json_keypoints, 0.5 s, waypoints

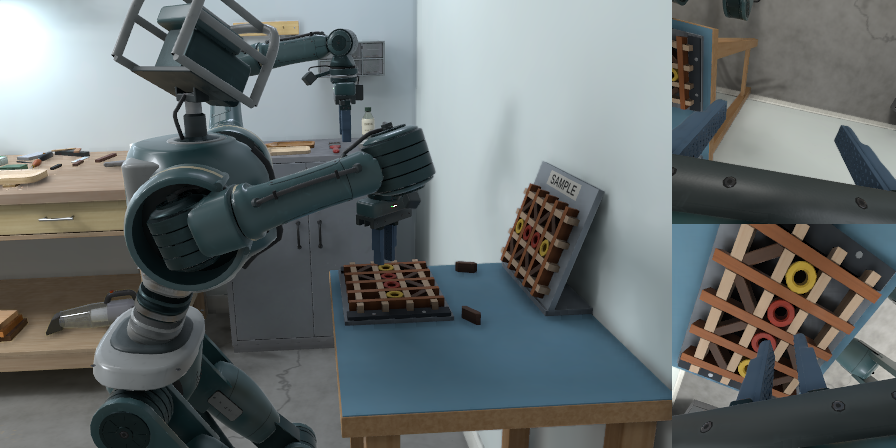R 360 56 86, -1 0 -100, -74 -67 1, 21. L 306 394 281, 0 0 -100, 0 100 0, 110. Base. Camera 235 -1035 491, 3 96 -29, 100 -4 -3
{"right": {"points": [360.6, 56.5, 205.6, 375.1, 70.1, 85.5, 344.6, 42.4, 85.8]}, "left": {"points": [306.2, 393.7, 400.7, 306.2, 458.6, 280.7, 306.4, 328.6, 280.8]}, "base": [0.0, 0.0, 0.000]}

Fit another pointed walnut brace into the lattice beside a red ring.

{"right": {"points": [487.7, -54.9, 198.2, 504.7, -43.3, 78.2, 470.3, -66.1, 78.2]}, "left": {"points": [306.6, 393.7, 400.4, 306.6, 458.6, 280.4, 306.8, 328.6, 280.5]}, "base": [0.0, -0.2, 0.000]}
